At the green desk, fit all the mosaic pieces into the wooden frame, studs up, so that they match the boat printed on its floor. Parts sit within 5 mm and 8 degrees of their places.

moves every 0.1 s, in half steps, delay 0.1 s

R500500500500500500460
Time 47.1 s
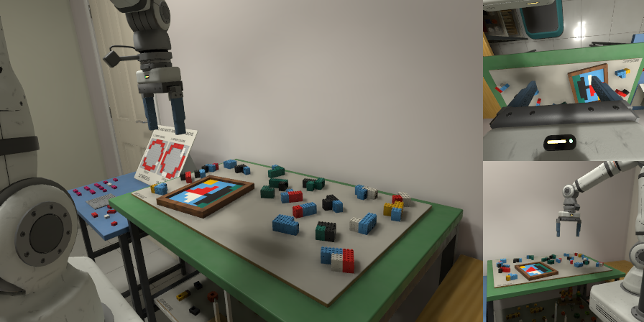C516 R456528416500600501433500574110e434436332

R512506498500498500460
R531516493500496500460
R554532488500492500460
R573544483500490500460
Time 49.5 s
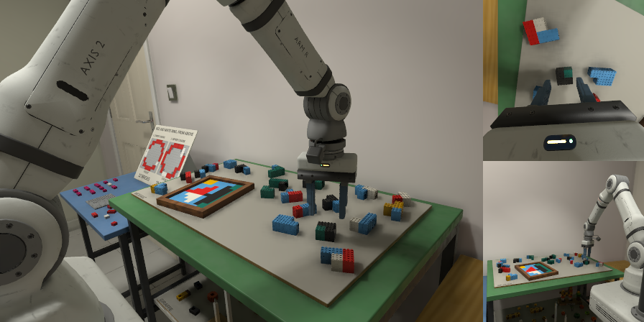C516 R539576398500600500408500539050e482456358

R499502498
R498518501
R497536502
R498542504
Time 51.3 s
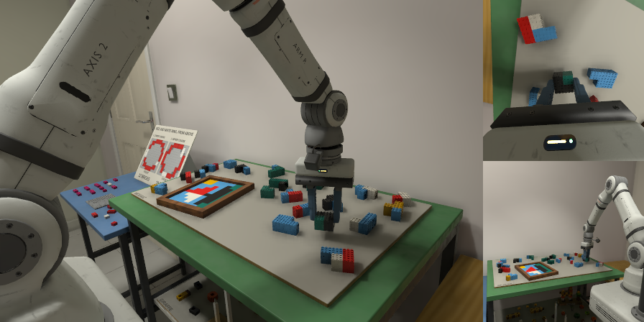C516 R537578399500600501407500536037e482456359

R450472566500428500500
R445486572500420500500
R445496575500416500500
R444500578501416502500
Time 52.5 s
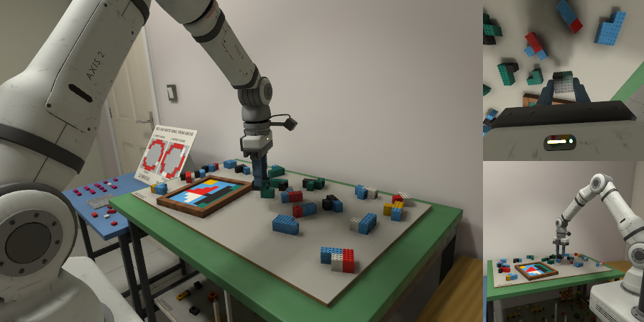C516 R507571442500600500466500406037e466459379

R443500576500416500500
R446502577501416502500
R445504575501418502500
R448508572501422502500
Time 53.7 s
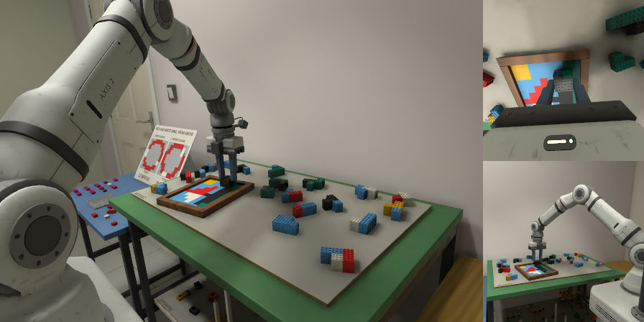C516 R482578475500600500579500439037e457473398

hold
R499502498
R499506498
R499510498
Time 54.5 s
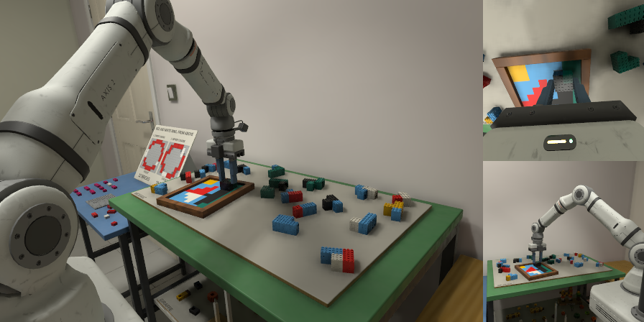C516 R482581474500600500579500439037e457474399

R500500500
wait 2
R500484500
R503470498500502500500
R518466491500510500500
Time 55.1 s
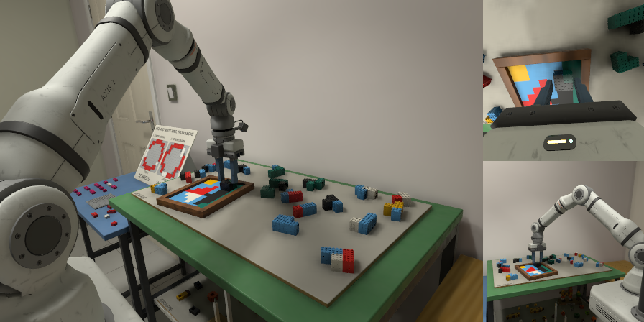C516 R482579475500600500579501439043e457474399

R538474480500520500507
R563482467500534500500
R580488456500544500500
R591494450500550500500
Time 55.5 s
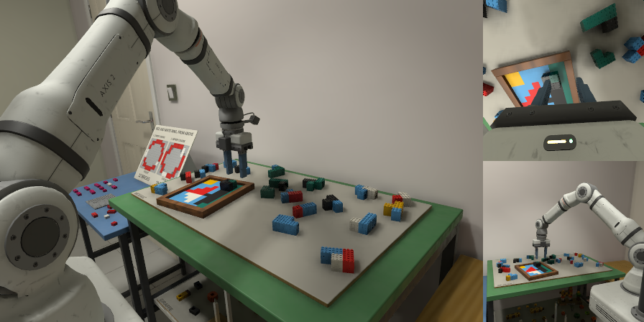C516 R492574470500600501567501426050e460471395

R594496451502550499500
R594498451499550498500
R594500451499550498500
R588508453500550500500
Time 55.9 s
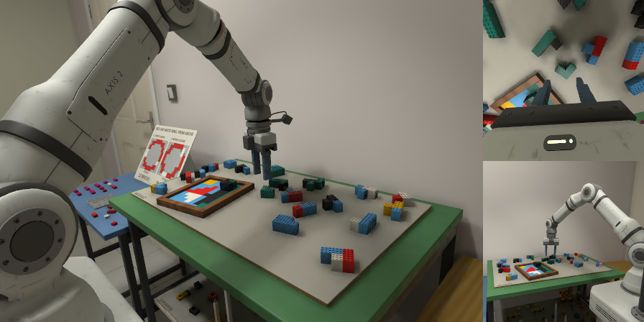C516 R508574461500600501541501409050e469469389

R582512458500544500500
R561518467499534498500
R541520478499522498500
R520516489500512500500
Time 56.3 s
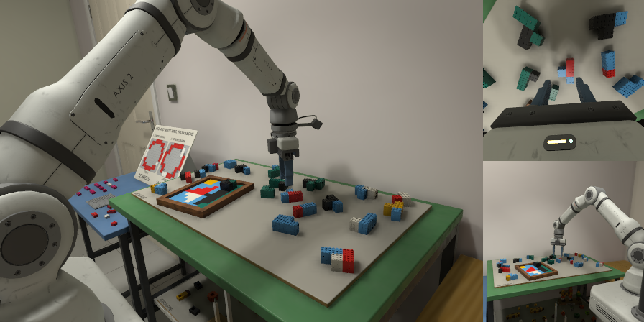C516 R526577452500600501509501400050e477471386

hold
hold
hold
hold
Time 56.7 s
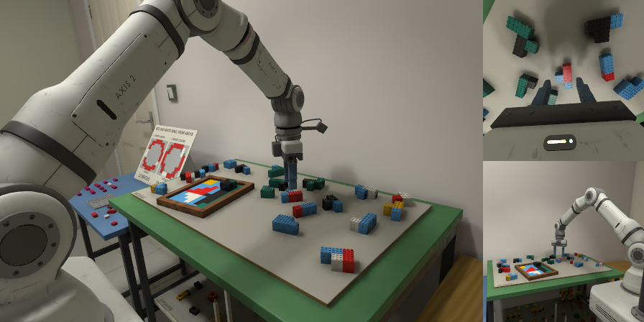C516 R527578451500600501506501400050e479473386

R499514498
R499530498499498498500
R500534500
R500528503
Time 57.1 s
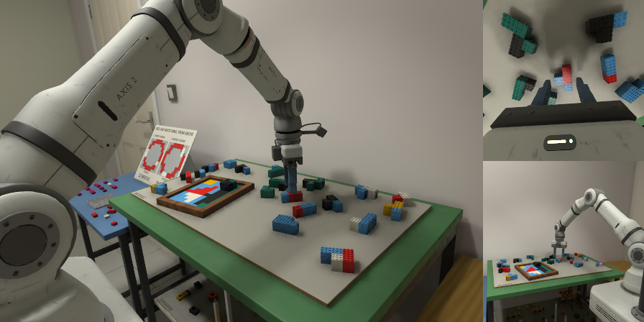C516 R527582451501600500506500400050e479474387

R500516500
R499508498
hold
hold
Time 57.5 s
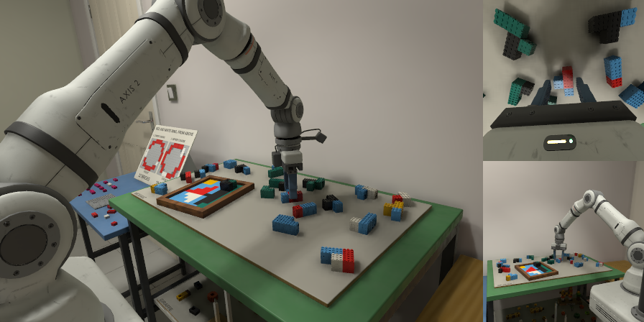C516 R527585451501600500507500400050e480476388

R500500500502500499480
hold
hold
hold
hold
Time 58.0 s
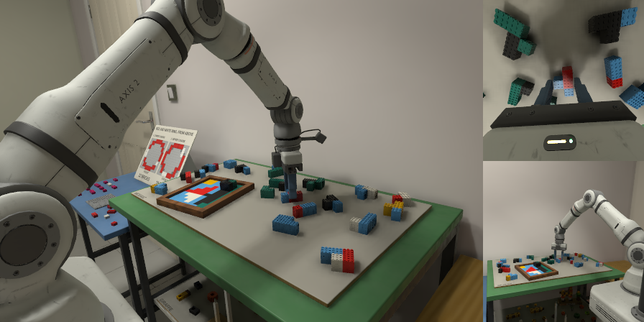C516 R527585451501600501507501400038e480475388

hold
R500494500
R500474500500500500490
R497452502
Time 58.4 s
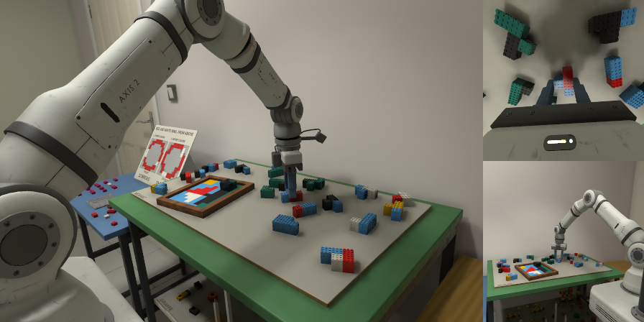C516 R527585451501600501507501400037e480475388

R479442509500506500500
R457446517498512501500
R433458528498520501500
R415470535500526500500
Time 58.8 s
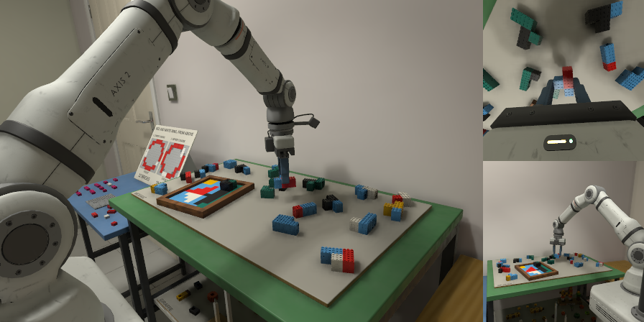C516 R522574453501600500501500400037e476470386

R404484541500530500500
R400494542501530502500
R401500543501530502500
R400500542500530500500
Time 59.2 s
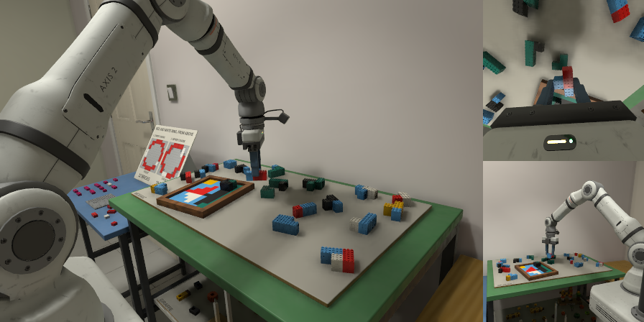C516 R502571462501600501480501402037e466467388

R398500543500530500500
R398500543501530502500
R400500542501530502500
R402502540500530500500
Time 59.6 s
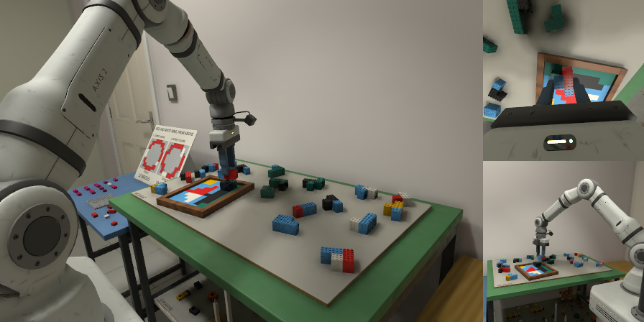C516 R481571470501600501460501408037e457467392

R406506539500530500500
R415510537501526502500
R436516528501520502500
R455518518500514500500
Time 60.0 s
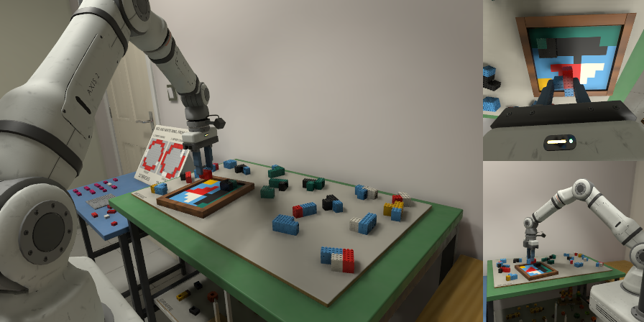C516 R463572478501600501443501418037e448469397

R479514509
hold
R500500500
hold
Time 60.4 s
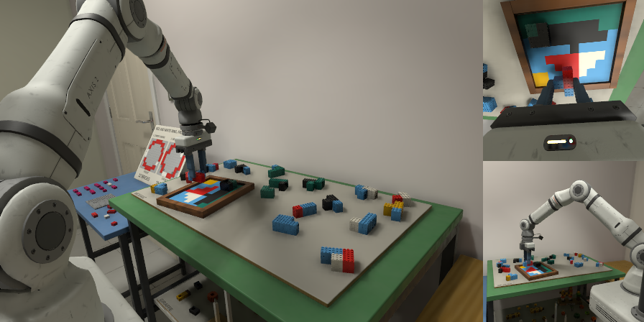C516 R459575480501600501439501421037e445471399

R499500498
R499504498
R500508500
R500510500
R500512500
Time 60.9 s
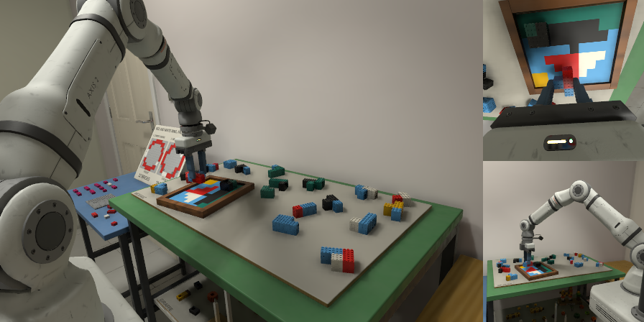C516 R459576480501600501439501421037e445471400

R502512499
R500512500
R500510500
R499510498
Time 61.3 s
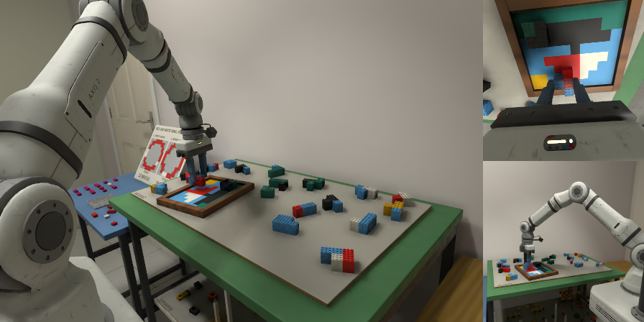C516 R459579480501600501439501421037e445472401

R499510498
R500512500
R498512501
R500512500500500500510
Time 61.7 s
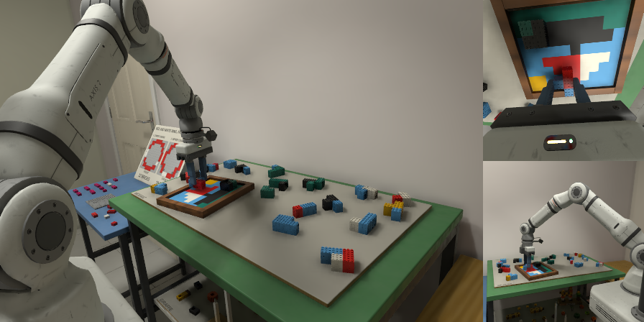C516 R459581480501600501439501421037e445473401

R500506500500500500505
R500502500
hold
hold
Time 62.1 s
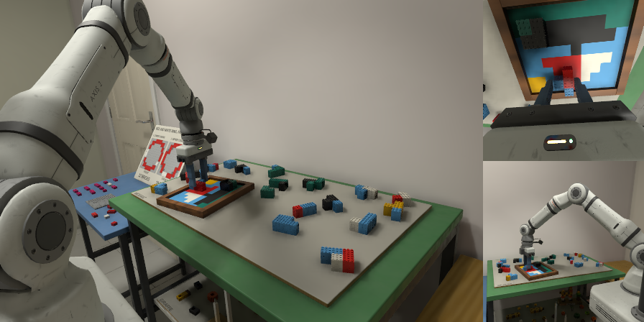C516 R459582480501600501439501421042e445474402

hold
R500480500
R504462499500502500500
R521458501500508500500
R545470502500516500527
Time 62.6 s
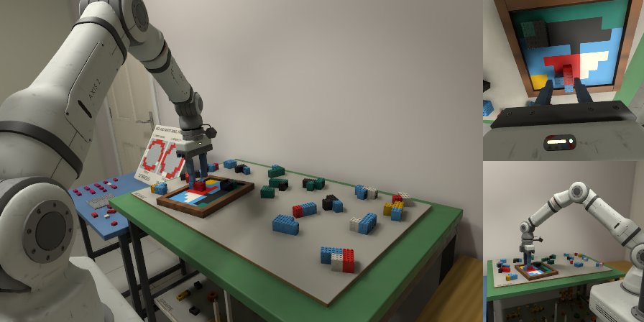C516 R459579480501600501439501421042e445473401

R576482506498524501500
R597488507501530502500
R607494506501534502500
R610496507500536500500
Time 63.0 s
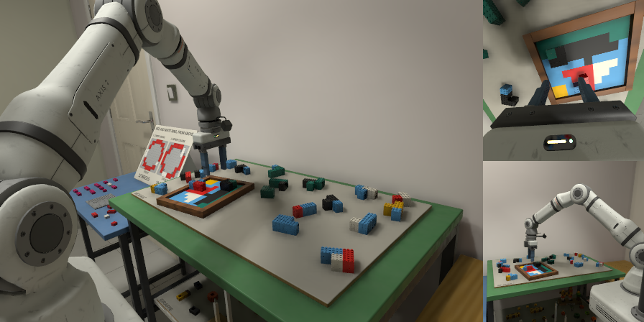C516 R475574481500600501425501433062e452474400

R606496508499534498500
R595494506500530500500
R572492504500524500500
R548494503500516500500
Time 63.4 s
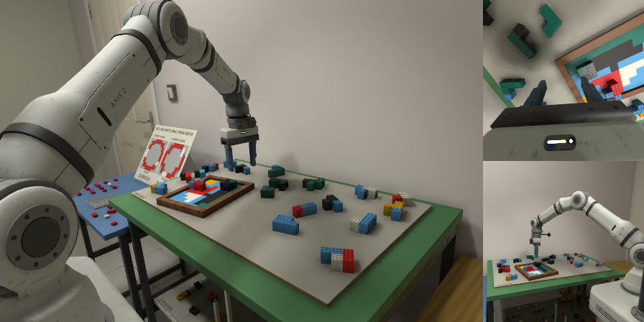C516 R496573482500600501412500452069e463480401

R524496501
hold
hold
hold
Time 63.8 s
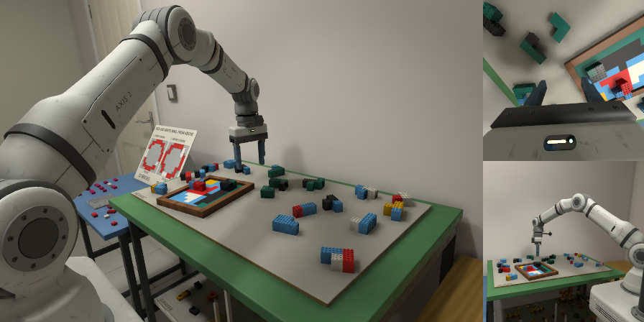C516 R501572483500600500410500457069e466482402

R500500500
R500500500500502500500 B505500500
B514500500
B524500500
B532500500
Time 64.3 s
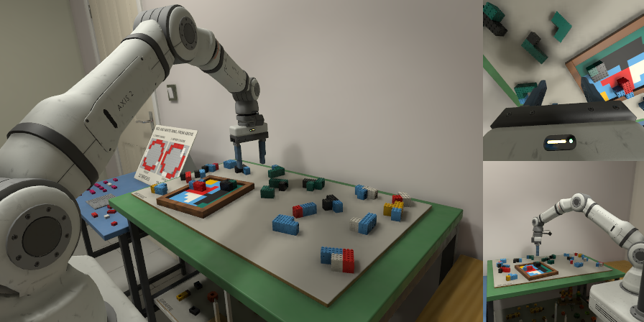C516 R501572483500600501410500457069e468482403

B537500500
B540500500
B540500500
B536500500
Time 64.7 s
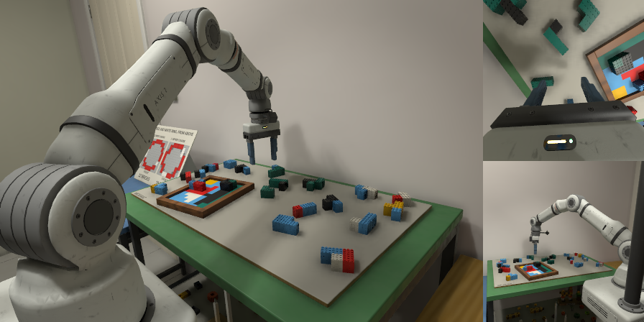C516 R511572492500600501410500457069e478482413

B530500500
B522500500
B512500500
hold
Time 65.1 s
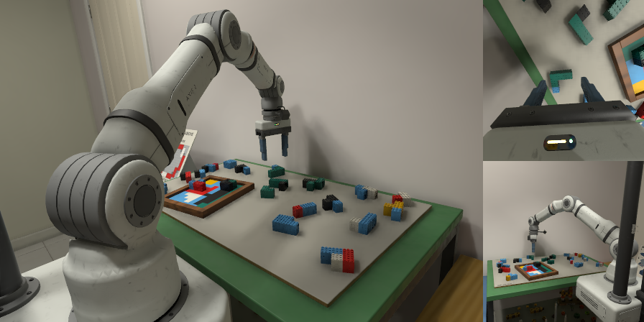C516 R522572502500600500410500457069e488482421

hold
hold
hold
R500528500
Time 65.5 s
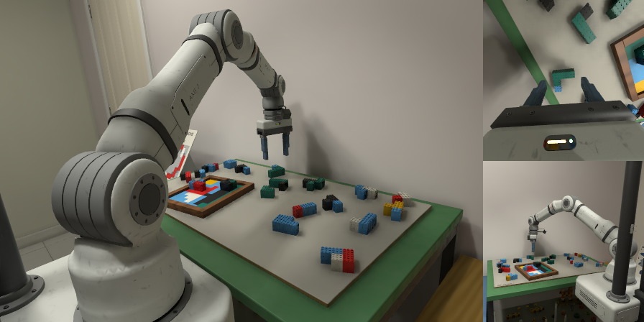C516 R523572503500600501410500457069e488482422

R500554500500498500500
R500564500
R500550500
R500530500
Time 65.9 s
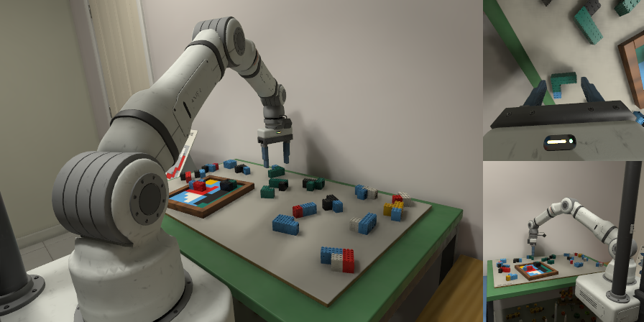C516 R523579503500600500410500457069e489486424

R499516498
R500506500
hold
hold
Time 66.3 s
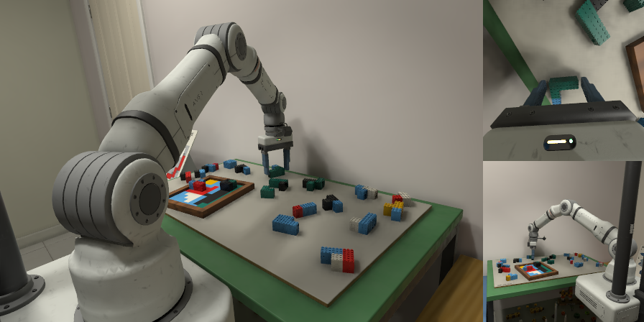C516 R523585503500600500410500457069e490488425

R500500500500500500480
hold
hold
hold
hold
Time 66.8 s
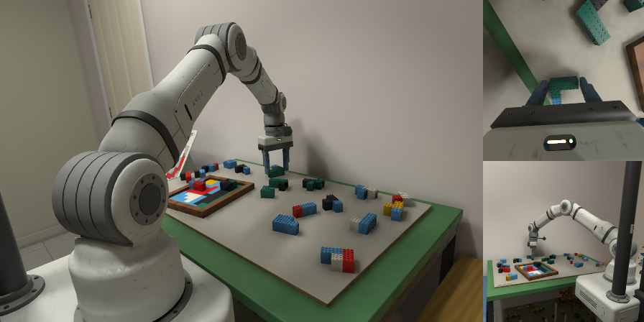C516 R523585503500600500410500457064e490488425

hold
R500486500
R500462500
R491444492502496499490
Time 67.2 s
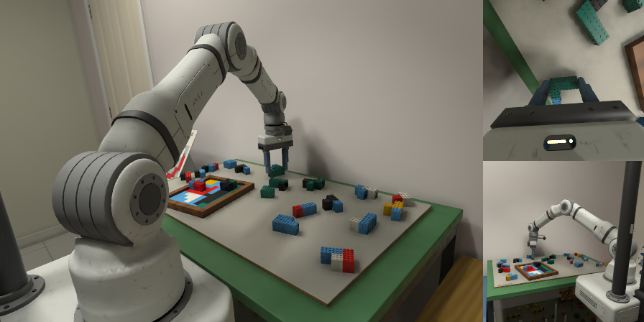C516 R523584503500600500410500457057e490488425

R474442474500490500500
R451450452500480500500
R432462434500472500500
R419476421500468500500
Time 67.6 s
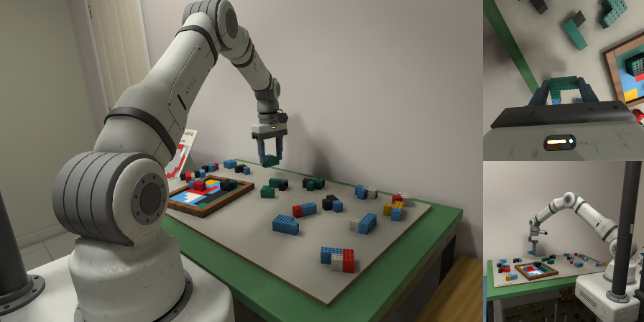C516 R516573497500600501415501448057e486477419

R414490418498466501500
R417500418498466501500
R420508423498466501500
R433512436500472500500
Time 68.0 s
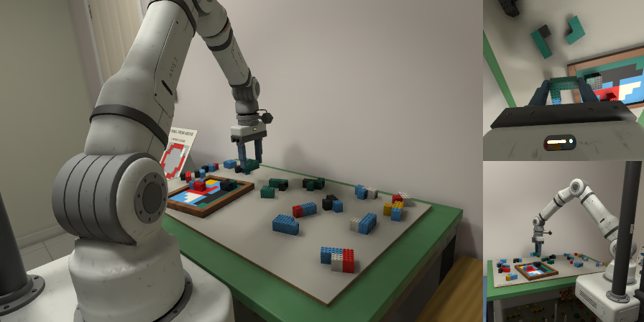C516 R499571480500600501429501429057e476462408

R451518452500480500500
R472518471498488501500
R488510489
hold
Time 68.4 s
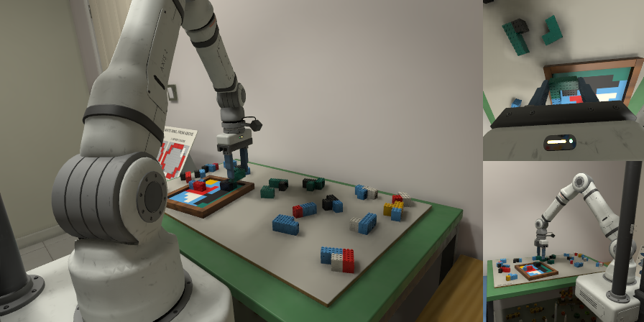C516 R490575472500600501439500421057e471456403

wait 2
R502502499
R502506499
R502510499
R500512500
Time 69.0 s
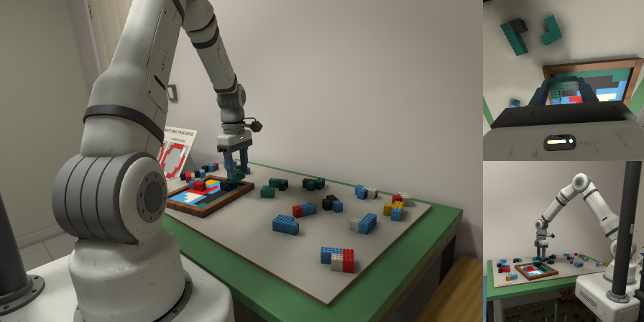C516 R490575472500600500439500421057e471457403

R500512500
R500512500
R500510500
R498510501
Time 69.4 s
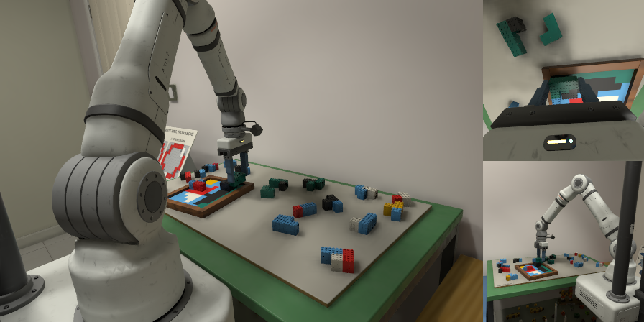C516 R490578472500600500439500421057e472458404

R497512500
R497512500
R500512500
R500510500
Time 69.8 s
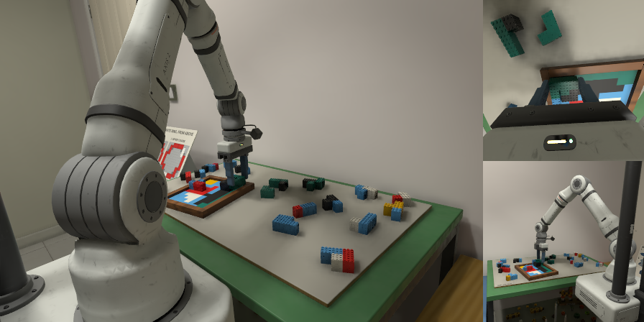C516 R490580472500600500439500421057e472459406

R502510499502500499510
R500506500502500499505
hold
hold
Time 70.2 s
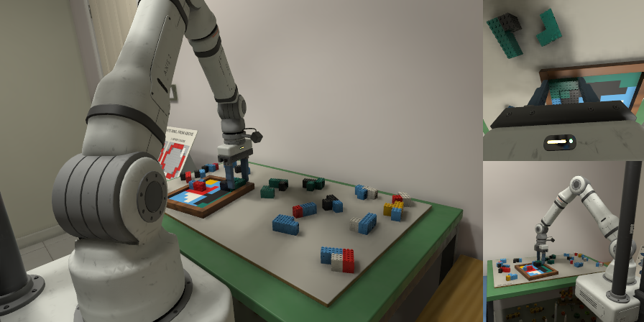C516 R490583472500600501439501421063e472459407

hold
hold
R500480500
R506462501
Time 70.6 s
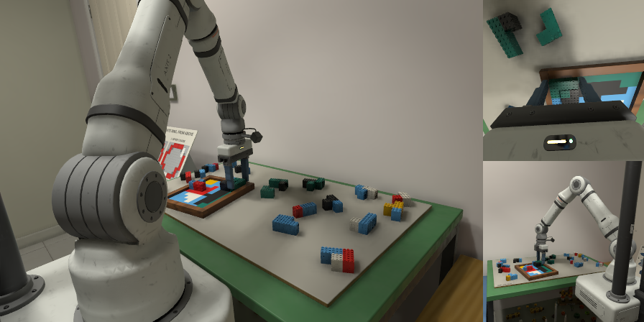C516 R490582472500600501439501421062e472459407

R524458504500496500500
R546470507498492501469
R575482514498486501500
R595490516500482500500
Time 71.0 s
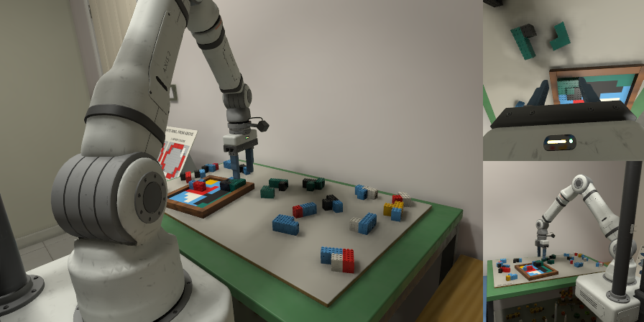C516 R497575473500600501442500418055e473458404

R601500517500482497500
R595510516500482497500
R572518514500486500500
R550522508500492500500
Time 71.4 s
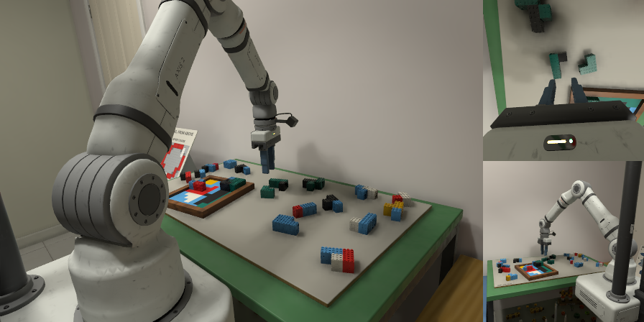C516 R516576476500600500453501412031e483463406

R525514503
hold
R500500500
hold
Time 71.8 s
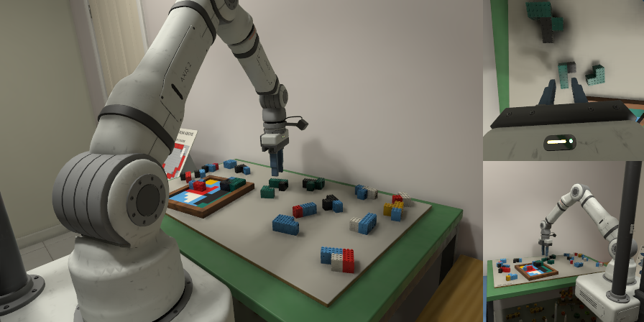C516 R521578477500600500455501411031e487466408

R500502500500498500500
R497514500
R497528500
R497532500
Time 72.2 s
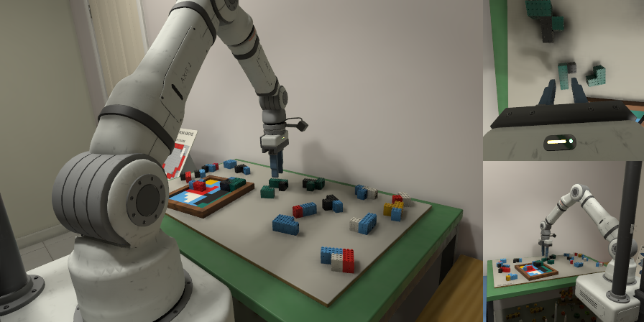C516 R521579477500600501456501410031e487466409

R500526500
R500516500
R500510500500500500480
R500504500
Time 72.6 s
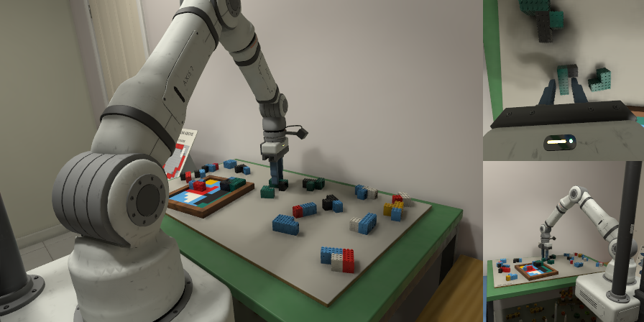C516 R521585477500600500456501410031e488469411

hold
hold
hold
hold
hold
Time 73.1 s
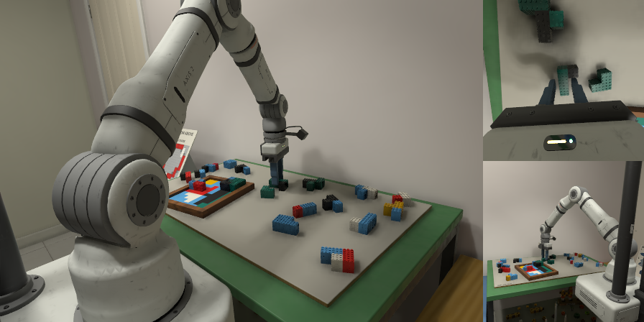C516 R521585477500600500456501410028e488469411

hold
R500496500
R500474500
R499452498500502500500
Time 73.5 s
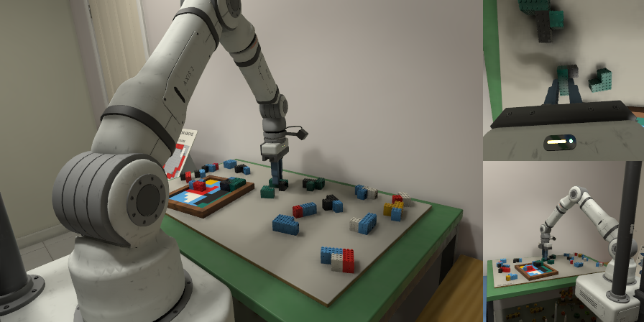C516 R521585477500600500456501410018e488469411

R488442494500514500500
R476444489500530500500
R459458484500550500500
R450472479500564500500
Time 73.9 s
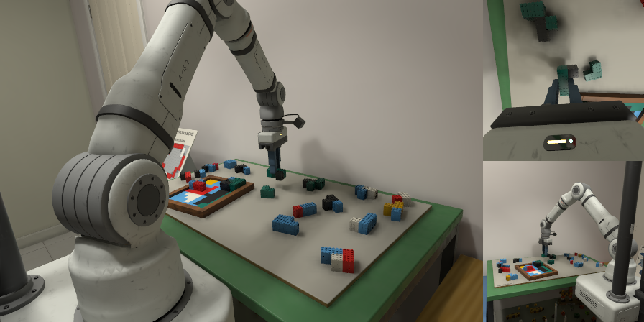C516 R519575476500600501447501415018e485464407

R444486478498572501500
R443494477498574501500
R441498478498574501500
R440498476500574500500
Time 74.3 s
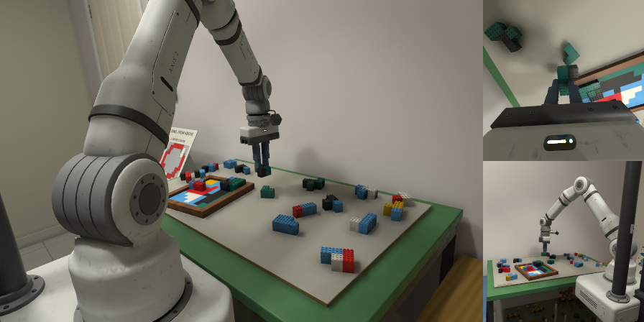C516 R509571472500600500417500444018e479458402

R442498475500576500500
R442500475500576500500
R443500477500576500500
R441502478500574500500
